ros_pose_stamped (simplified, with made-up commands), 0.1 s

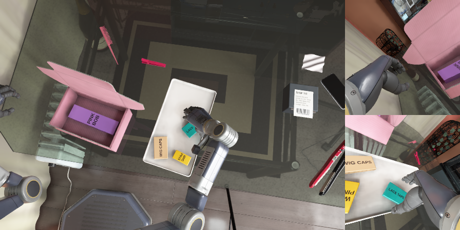R 552 -426 800, 2 2 -100, 69 73 3, 88, tips 15 -5 124, 21 98 127, 4 98 125, -13 98 121, -28 102 104. L 520 210 1003, 33 -8 -94, -91 24 -34, 35, tips 15 -22 124, 21 -72 126, 4 -72 125, -12 -73 122, -27 -75 109. Base. Camera 282 -375 1919, 26 3 -96, 10 -99 -1
right_pose: {position: {x: 0.5521, y: -0.4257, z: 0.7997}, orientation: {x: 0.370, y: 0.929, z: 0.013, w: 0.005}}
right_gripper: {position: 0.0880}
right_thumb: {thumb_x: 0.0155, thumb_y: -0.0051, thumb_z: 0.1245}
right_index: {index_x: 0.0206, index_y: 0.0975, index_z: 0.1267}
right_middle: {middle_x: 0.0040, middle_y: 0.0984, middle_z: 0.1252}
right_ring: {ring_x: -0.0125, ring_y: 0.0985, ring_z: 0.1213}
right_little: {little_x: -0.0283, little_y: 0.1018, little_z: 0.1037}
left_pose: {position: {x: 0.5200, y: 0.2101, z: 1.0031}, orientation: {x: -0.600, y: 0.781, z: -0.136, w: 0.106}}
left_gripper: {position: 0.0355}
left_thumb: {thumb_x: 0.0151, thumb_y: -0.0215, thumb_z: 0.1245}
left_index: {index_x: 0.0209, index_y: -0.0718, index_z: 0.1256}
left_middle: {middle_x: 0.0042, middle_y: -0.0723, middle_z: 0.1253}
left_ring: {ring_x: -0.0124, ring_y: -0.0731, ring_z: 0.1217}
left_little: {little_x: -0.0273, little_y: -0.0754, little_z: 0.1092}
base: {forward: 0.0000, left: 0.0000, turn_left: 0.000}

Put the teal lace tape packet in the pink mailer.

right_pose: {position: {x: 0.5512, y: -0.4251, z: 0.7823}, orientation: {x: 0.376, y: 0.927, z: 0.013, w: 0.004}}
right_gripper: {position: 0.0811}
right_thumb: {thumb_x: 0.0155, thumb_y: -0.0003, thumb_z: 0.1244}
right_index: {index_x: 0.0208, index_y: 0.0993, index_z: 0.1257}
right_middle: {middle_x: 0.0040, middle_y: 0.0936, middle_z: 0.1252}
right_ring: {ring_x: -0.0125, ring_y: 0.0927, ring_z: 0.1213}
right_little: {little_x: -0.0282, little_y: 0.1005, little_z: 0.1048}
left_pose: {position: {x: 0.5202, y: 0.2102, z: 1.0030}, orientation: {x: -0.600, y: 0.781, z: -0.135, w: 0.106}}
left_thumb: {thumb_x: 0.0152, thumb_y: -0.0216, thumb_z: 0.1245}
left_index: {index_x: 0.0209, index_y: -0.0720, index_z: 0.1257}
left_middle: {middle_x: 0.0041, middle_y: -0.0722, middle_z: 0.1254}
left_ring: {ring_x: -0.0125, ring_y: -0.0730, ring_z: 0.1217}
left_little: {little_x: -0.0272, little_y: -0.0752, little_z: 0.1092}
